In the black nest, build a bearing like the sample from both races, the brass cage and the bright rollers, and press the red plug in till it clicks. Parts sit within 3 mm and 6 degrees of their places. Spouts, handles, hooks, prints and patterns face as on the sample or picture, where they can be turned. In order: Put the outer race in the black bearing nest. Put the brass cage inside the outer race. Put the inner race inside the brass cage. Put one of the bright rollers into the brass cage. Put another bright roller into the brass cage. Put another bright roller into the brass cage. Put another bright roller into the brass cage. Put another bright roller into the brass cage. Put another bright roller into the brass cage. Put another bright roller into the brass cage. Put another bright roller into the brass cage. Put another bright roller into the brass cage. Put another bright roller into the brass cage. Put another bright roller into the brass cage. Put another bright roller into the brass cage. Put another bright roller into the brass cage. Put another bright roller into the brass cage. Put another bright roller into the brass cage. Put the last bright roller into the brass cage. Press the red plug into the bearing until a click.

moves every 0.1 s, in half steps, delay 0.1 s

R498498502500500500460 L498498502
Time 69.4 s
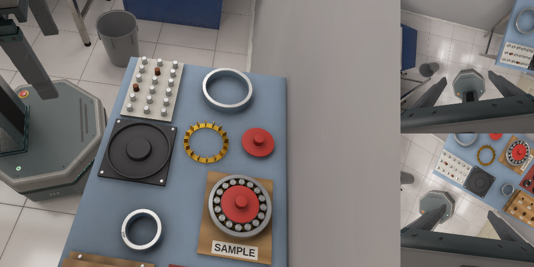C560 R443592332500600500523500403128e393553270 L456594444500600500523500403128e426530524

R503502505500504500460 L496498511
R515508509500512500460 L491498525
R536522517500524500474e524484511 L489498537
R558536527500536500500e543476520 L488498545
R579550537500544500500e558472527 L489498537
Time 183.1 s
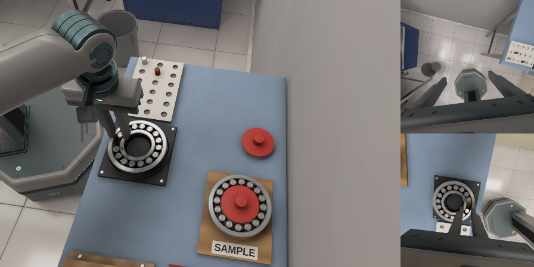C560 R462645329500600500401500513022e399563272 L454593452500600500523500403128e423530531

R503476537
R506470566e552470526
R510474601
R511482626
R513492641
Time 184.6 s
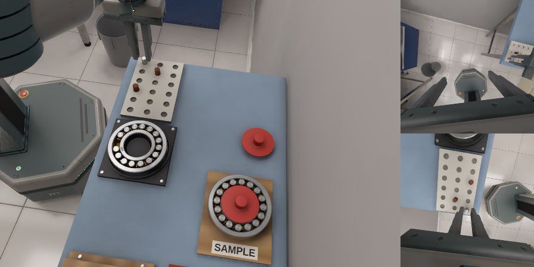C560 R469645387499600500401500513022e445552310 L455594452500600500523500403128e423530531

hold
hold
hold
hold
R498502502
R498508502
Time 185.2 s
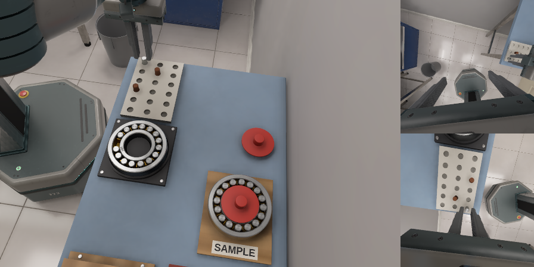C560 R469645388500600500401500513022e445552310 L454593452500600500523500403128e423530531

R498514502
R498514502
R498510502
hold
hold
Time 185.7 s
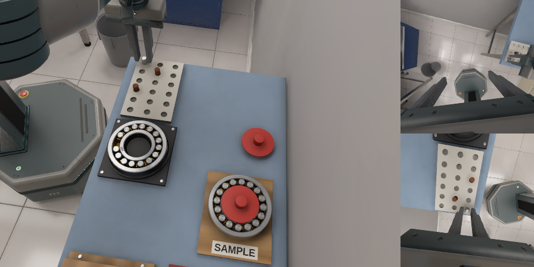C560 R469648388500600500401500513022e446553311 L454593452500600500523500403128e423530531

hold
R498498500500500500488
hold
hold
hold
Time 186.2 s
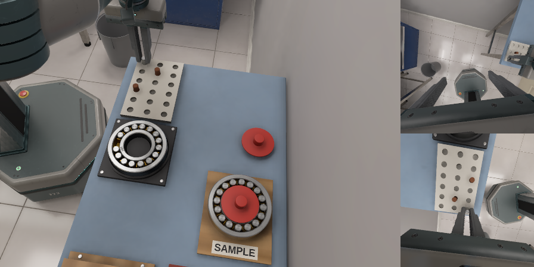C560 R469648388500600500401500513013e446554311 L454593452500600500523500403128e423530531

R498492502500500500496
R498482502
R497462495e494478497
R493442480
R490434453
R484442420
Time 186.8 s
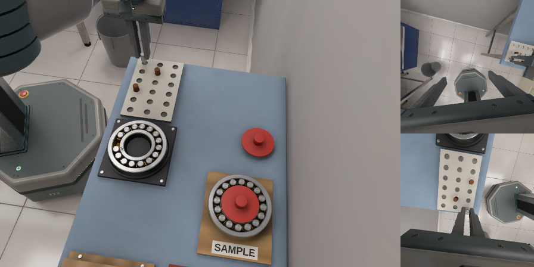C560 R469642386500600500401500513013e444551309 L454593452500600500523500403128e423530531

R482460391
R481478372498500500500
R478490364e400518404
R479496362
R477498361
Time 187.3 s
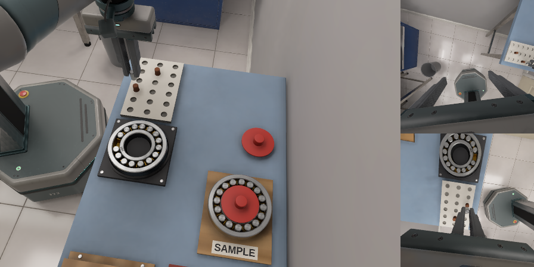C560 R466635362500600501401500513013e428551291 L454593452500600500523500403128e423530531

R477498361
R478502364
R480508368
R480514387
R485516414
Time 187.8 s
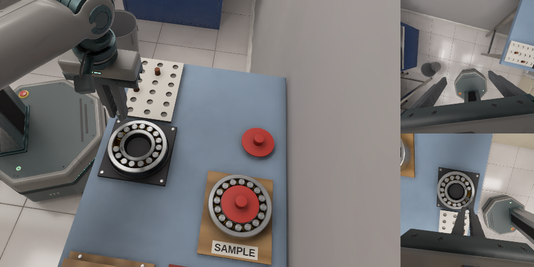C560 R462636336500600501401500513013e404559274 L454593452500600500523500403128e423530531

R490514445
hold
hold
hold
hold
hold
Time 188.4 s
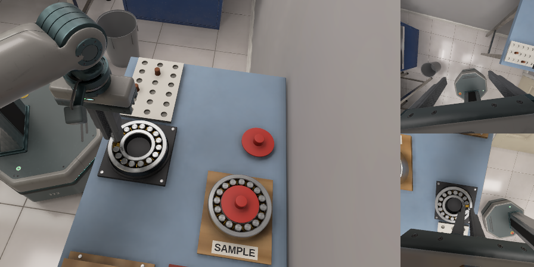C560 R460639324500600500401500513013e395563270 L454593452500600500523500403128e423530531

R498504502
R498510502
R498518502
R498522500
R498522500
R498518500
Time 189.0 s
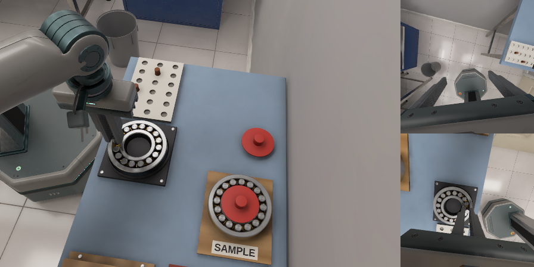C560 R460642324500600500401500513013e395564270 L454593452500600500523500403128e423530531

R498512502
R498506502500500500510
R498500502500500500509
hold
hold
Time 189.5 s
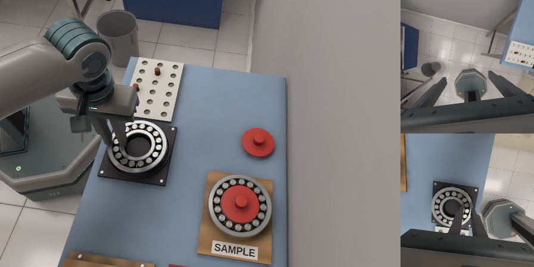C560 R460645324500600500401500513022e395564271 L454593452500600500523500403128e423530531

R498496502500500498512
R498492502500492498500
R500488502500484500500
R510484502500472500500
R524484504500464500500
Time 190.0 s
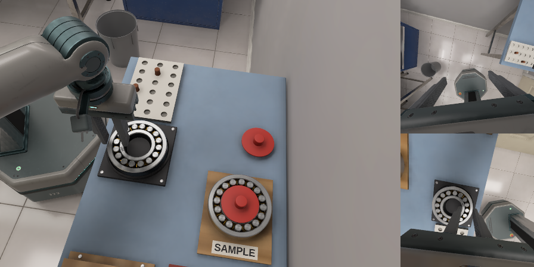C560 R460644324500600500400500510034e395564270 L454593452500600500523500403128e423530531

R550488505500458500500e547480521
R574492506500456500500e568470531
R597496506500454500500
R606496507500454500500
R611496506498454498500
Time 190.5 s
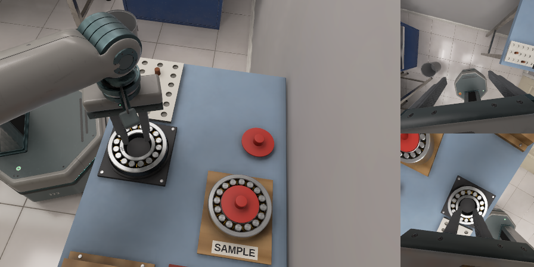C560 R474642325499600500403500478034e404560274 L454593452500600500523500403128e423530531

R612496509498454498500
R612496509498454498500
R612496509500454498500e591482568
R613498507500454498500
R613496507500454498500
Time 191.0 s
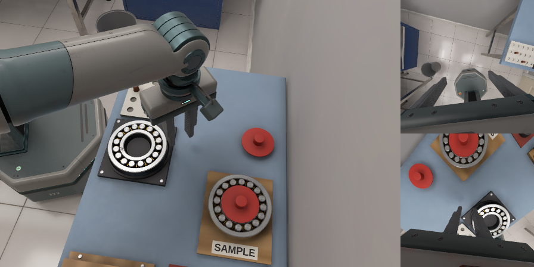C560 R498642326499600500415499447034e423556286 L454593452500600500523500403128e423530531

R613498507498454498500
R612498509498456498500
R612502509498456498500
R610504508498454498500
R607506505498454498500
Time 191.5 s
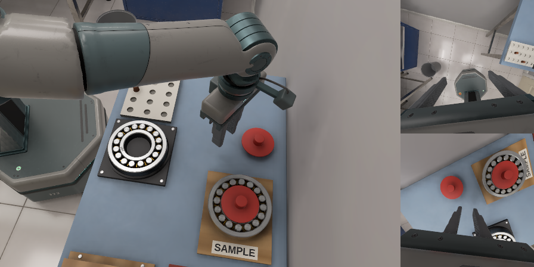C560 R519642328499600500434500425034e440556302 L454593452500600500523500403128e423530531

R601506506498456498500
R580504505498462498500
R554502506498470498500
R526500503498482498500
hold
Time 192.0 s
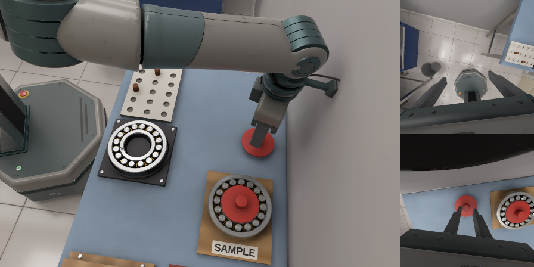C560 R540644329499600500461500408034e454563324 L455594452500600500523500403128e423530531

R500496500
hold
hold
hold
R495504503
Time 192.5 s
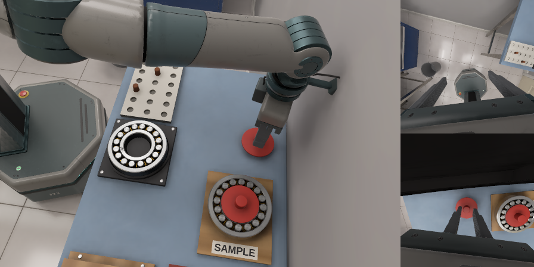C560 R541644329500600500463500407034e456563327 L454593452500600500523500403128e423530531

R495512505
R495522505
R495528505
R495526503
R496518501
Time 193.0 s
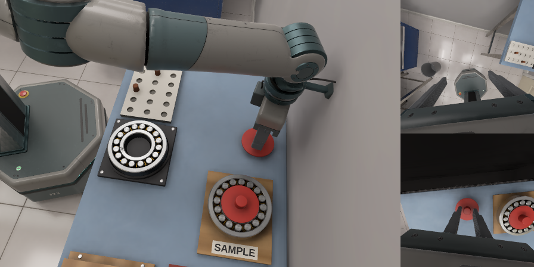C560 R541648329500600500463500407034e456565327 L454593452500600500523500403128e423530531

R496508501
hold
hold
R495496503500498500481
hold
hold
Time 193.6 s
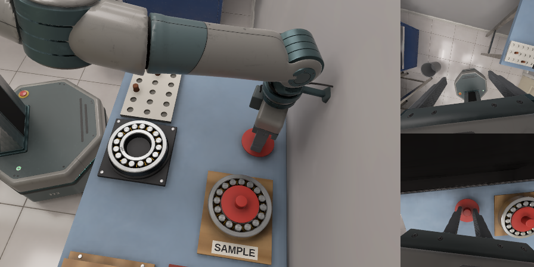C560 R541650329500600500463500407034e456567328 L454593452500600500523500403128e423530531

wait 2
R496490501500500500492
R494480501
R484464501
R466450498
R438442495e454448418
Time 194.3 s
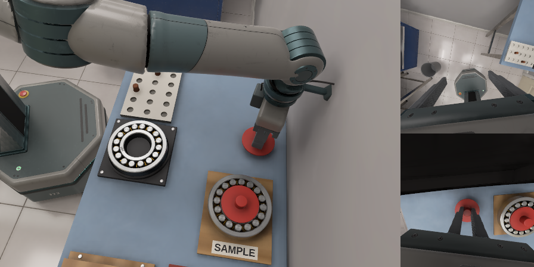C560 R540648329500600500463500407022e456566327 L455593452500600500523500403128e423530531

R412440492e437440399
R392450492
R377462492
R372478491
R368488490
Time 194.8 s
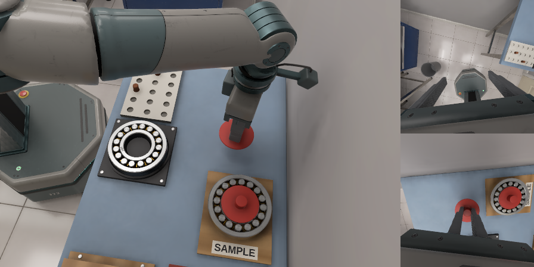C560 R526639328501600499463499407022e442554305 L454593452500600500523500403128e423530531

R368494490
R366496489
R366498489
R368498490e407514432
R372502491e411516441
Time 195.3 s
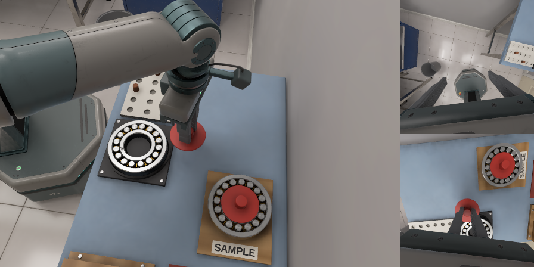C560 R497637325501600499463500407022e422555285 L454593452500600500523500403128e423530531

R377508492
R400514492
R426518494
R458512496
R478506500
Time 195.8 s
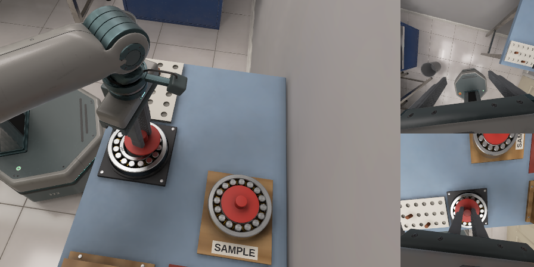C560 R475638323500600500463500407022e405559275 L454593452500600500523500403128e423530531

hold
hold
hold
R498506500
R500514500
R500520500
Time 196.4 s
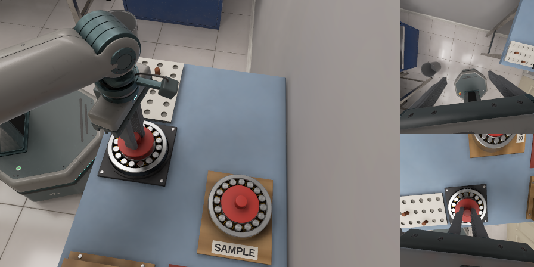C560 R472640323500600500463500407022e403560274 L454593452500600500523500403128e423530531

R500520502
R498518502
R498516502
R496518499
R496522499
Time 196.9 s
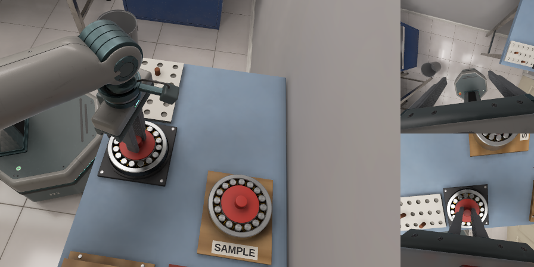C560 R472644323500600500463500407022e404561274 L454593452500600500523500403128e423530531

hold
hold
R496522499
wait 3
R496524499
R496526499
R496528499
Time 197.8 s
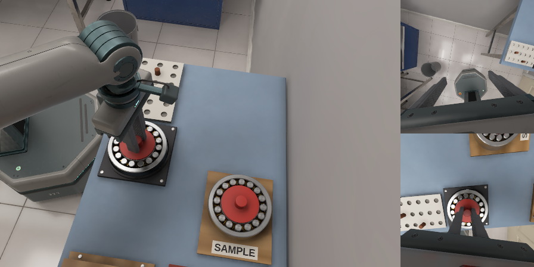C560 R472644323500600500463500407023e404561274 L454593452500600500523500403128e423530530

R496530499
hold
R496530499
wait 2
R496520499
R496512499
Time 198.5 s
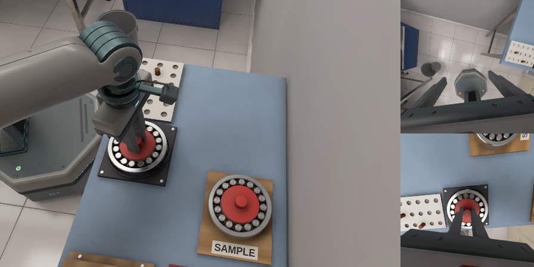C560 R472644323500600500463500407022e404561274 L454593452500600500523500403128e423530530

R496502499
R496494499
R496492499
hold
hold
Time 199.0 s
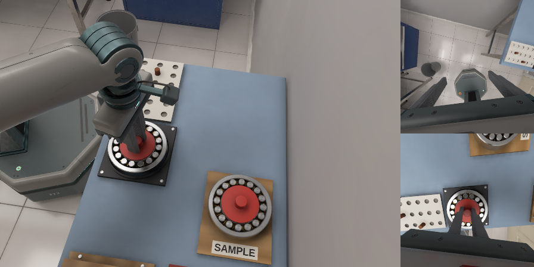C560 R472644323500600500463500407022e404561274 L455594452500600500523500403128e423530531

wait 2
R498494502
R498496502
R498498502
R498500502500500500523
hold
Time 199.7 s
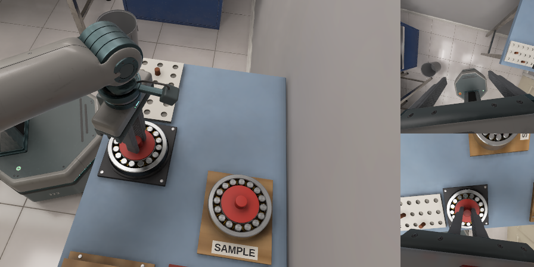C560 R472644322500600500463500407022e403561274 L454593452500600500523500403128e423530531

hold
hold
R498492502
R498478502
R498450502500500498540
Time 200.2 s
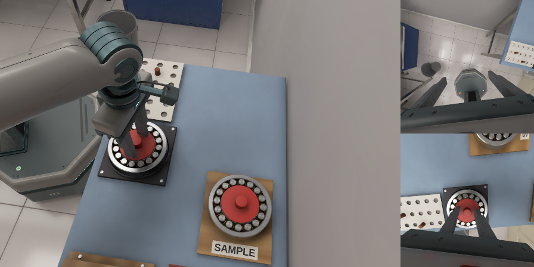C560 R472644322500600500463500407045e403561274 L454593452500600500523500403128e423530531

R496418501500500498540
R498394502500500500540
R498380502500500500540e500474502
R498390502500500500538
R498414502
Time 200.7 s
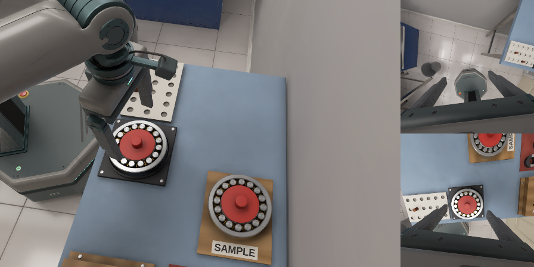C560 R472628322500600500463500407120e402559273 L454593452500600500523500403128e423530531

R496446501
R498472502
hold
hold
hold
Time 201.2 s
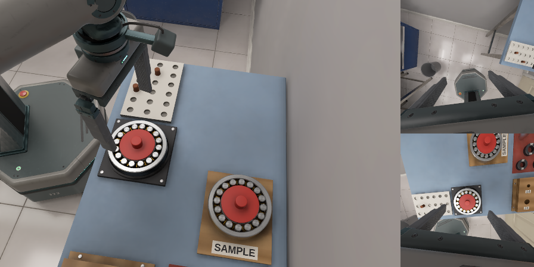C560 R472617322500600501463501407128e402557274 L454593452500600500523500403128e423530531

hold
hold
hold
R498500502
hold
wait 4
